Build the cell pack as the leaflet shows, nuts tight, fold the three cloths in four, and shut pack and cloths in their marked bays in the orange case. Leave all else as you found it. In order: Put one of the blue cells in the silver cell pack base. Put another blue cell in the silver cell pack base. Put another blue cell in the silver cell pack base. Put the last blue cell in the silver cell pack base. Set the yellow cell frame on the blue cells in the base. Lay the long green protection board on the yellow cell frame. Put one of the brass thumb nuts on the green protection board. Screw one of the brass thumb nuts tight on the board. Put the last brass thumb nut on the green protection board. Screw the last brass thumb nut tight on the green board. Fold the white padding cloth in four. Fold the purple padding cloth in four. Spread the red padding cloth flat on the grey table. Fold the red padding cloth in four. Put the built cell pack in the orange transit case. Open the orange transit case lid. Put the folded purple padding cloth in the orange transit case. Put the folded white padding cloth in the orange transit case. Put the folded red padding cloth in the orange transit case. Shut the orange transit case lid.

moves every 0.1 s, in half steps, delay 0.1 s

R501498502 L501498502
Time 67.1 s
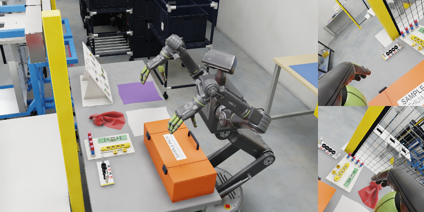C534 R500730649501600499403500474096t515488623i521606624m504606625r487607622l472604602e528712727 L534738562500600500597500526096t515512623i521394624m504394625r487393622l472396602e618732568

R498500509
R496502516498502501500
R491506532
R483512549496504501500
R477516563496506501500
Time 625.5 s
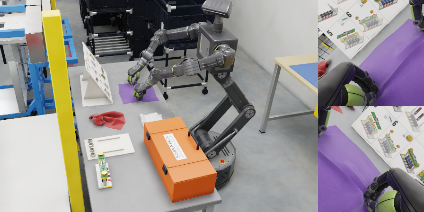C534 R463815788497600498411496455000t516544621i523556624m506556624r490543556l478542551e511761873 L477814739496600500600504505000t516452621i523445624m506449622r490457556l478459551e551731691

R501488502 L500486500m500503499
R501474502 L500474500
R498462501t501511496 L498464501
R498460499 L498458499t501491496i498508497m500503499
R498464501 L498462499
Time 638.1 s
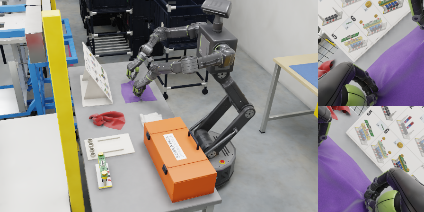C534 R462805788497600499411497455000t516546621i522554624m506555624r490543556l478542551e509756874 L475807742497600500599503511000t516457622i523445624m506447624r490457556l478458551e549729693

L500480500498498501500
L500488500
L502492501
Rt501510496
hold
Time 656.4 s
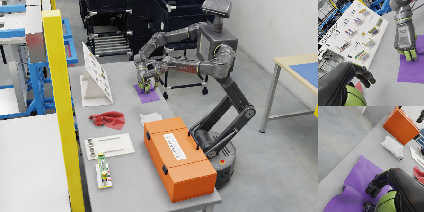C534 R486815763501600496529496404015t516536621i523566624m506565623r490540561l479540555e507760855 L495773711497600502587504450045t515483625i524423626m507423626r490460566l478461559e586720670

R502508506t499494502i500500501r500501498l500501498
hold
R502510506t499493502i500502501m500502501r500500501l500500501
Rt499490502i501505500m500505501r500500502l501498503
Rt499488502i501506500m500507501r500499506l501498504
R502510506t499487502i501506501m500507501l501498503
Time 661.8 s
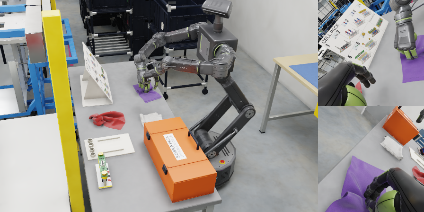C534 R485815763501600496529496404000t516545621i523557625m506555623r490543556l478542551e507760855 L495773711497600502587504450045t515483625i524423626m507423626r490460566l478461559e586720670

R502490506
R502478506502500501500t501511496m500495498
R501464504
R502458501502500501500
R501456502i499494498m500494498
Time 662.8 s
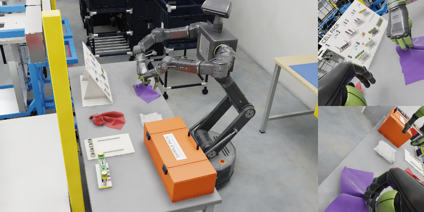C534 R484798765500600500528499404000t516547621i524554624m506554624r490543556l478542551e505752856 L495773711497600502587504450045t515483625i524423626m507423626r490460566l478461559e587720670

R490458509e497474503
R491460511502502501500t501511496m500493497e495474497
R492460509
R492460509i498493497
R494462508500502500500t501511495i498492497
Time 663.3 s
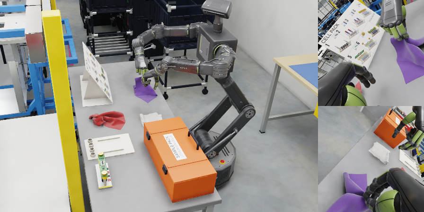C534 R481788767500600501527501404000t516547622i524554625m506554624r490543556l478542551e504745857 L495773711497600502587504450045t515483625i524423626m507423626r490460566l478461559e587721670

R494468508t501512495
R495480506
R499488504m500492497
R501492502
Rm499492496
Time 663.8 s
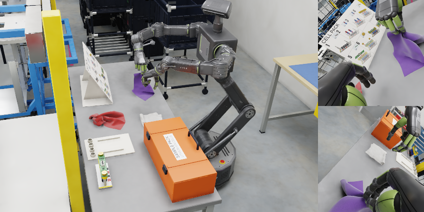C534 R480782768500600501526501403000t516547622i524554625m506554625r490543556l478542551e504742857 L495773711497600502587504450045t515483625i524423626m507423626r490460566l478461559e587721670

Ri498491497
hold
hold
Rm500492496
hold
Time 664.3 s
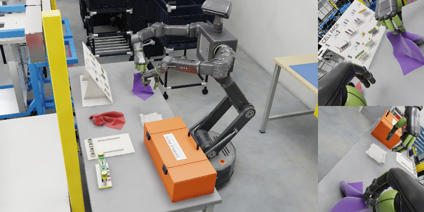C534 R480782768500600501526501403000t516547622i524553625m505553625r490543556l478542551e504742857 L495773711497600502587504450045t515483625i524423626m507423626r490460566l478461559e587721670

hold
Rt501513494
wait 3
R506502505500502500500
R512508507
R519518509500504500500
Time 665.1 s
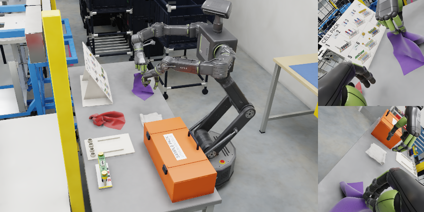C534 R480782768500600501525501403000t516547622i524553625m505553625r490543556l478542551e504742857 L495773711497600502587504450045t515483625i524423626m507423626r490460566l478461559e587721670

R526526509500506500500
R533534511500508500500
R537538512498508501500
R535542512498506501500e506512525
R535542510499504498500e506514519
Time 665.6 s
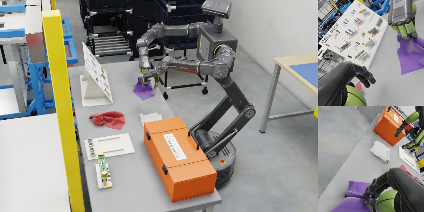C534 R488791770500600500519501402000t516547622i524553625m505553625r490543556l478542551e505746864 L495773711497600502587504450045t515483625i524423626m507423626r490460566l478461559e587721670

R532542509500504500500
R533544511500504500500
R528540510
R523532508500502500500
R517522507
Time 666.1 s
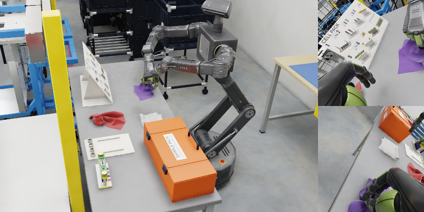C534 R496803772500600501516501401000t516547622i524553625m505553625r490543556l478542551e507751869 L495773711497600502587504450045t515483625i524423626m507423626r490460566l478461559e587720670

R512512505
R506504505
R503500503
hold
hold
hold
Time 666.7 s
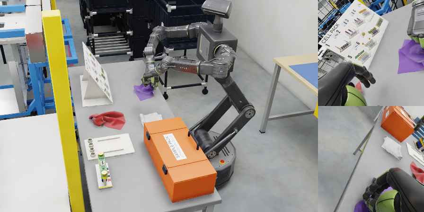C534 R498806773500600501515501401000t516547622i524553625m505553625r490543556l478542551e507753870 L495773711497600502587504450045t515483625i524423626m507423626r490460566l478461559e587720670

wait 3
Rt501512495i497493497m500493496
R501496502t501505498i498497498m500496498r500498502l500499501
R501496504t500492501i500504500m501503500r500499504l501498506
R501496504t499487502i500506500m501506501r500498506l501498505
R501496504t499483502i500508500m501510501
R501494504t499489502r500500502l500500502
R501494504t500492500i500507500m500507500r500500502l500500502
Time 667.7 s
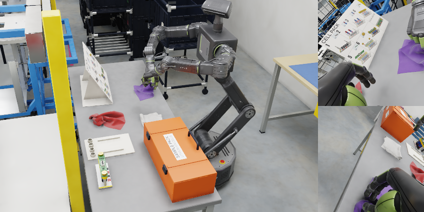C534 R498806773500600501515501401013t515533624i523560625m507561625r490541562l479539556e507753870 L495773711497600502587504450045t515483625i524423626m507423626r490460566l478461559e587720670

R501496504r500500502
R499494504t500495500i500506501m500505500r500500502l500500502
R500492506498502501500r500500502
R496486507t500495500i500505500m500505500
R491474511498502499500
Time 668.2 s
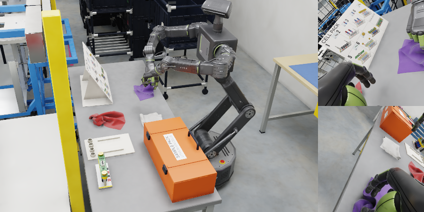C534 R497804774500600500515500401028t515525624i523568626m507568625r490541565l478539559e507752871 L495773711497600502587504450045t515483625i524423626m507423626r490460566l478461559e587720670

R482462516498504499500t500495500i500505500m500504500r500499501
R475450522498506499500i500503500
R470444524498508499500t500496500i500504500m500504500e501470516
R463448524496508501500
R455458524498506501500t500498500i500502500m500503500
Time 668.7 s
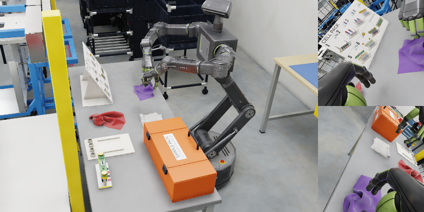C534 R491792778500600498510498400039t515520624i523574625m507574625r490540566l478539559e508747875 L495773711497600502587504450045t515483625i524423626m507423626r490460566l478461559e587720670

R445472525500506500500i500501500
R440480524t500498500i500501500
R446486523500504500500i500501500
R457490517
R472494511
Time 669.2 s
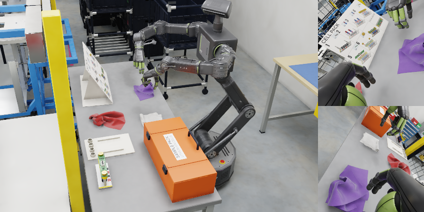C534 R476786784501600497505497400044t514517624i524576625m507576625r490540566l478539559e508745876 L494773711497600502587504450045t515483625i524423626m507423626r490460566l478461559e586720670

R485496507
hold
hold
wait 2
R501498504 L500500506500504500500
R499498504 L496506514500508500500
